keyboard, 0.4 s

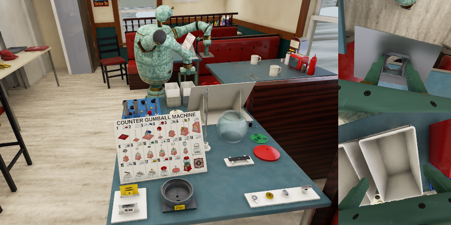R 119 621 1681, 0 100 1, 99 0 11, 110. L 323 500 2117, 0 100 0, -7 0 100, 43. Base. Camera 778, -2 46 89, 100 4 0

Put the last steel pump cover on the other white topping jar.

R> a43 r26 s47 e11 x45 L> x10
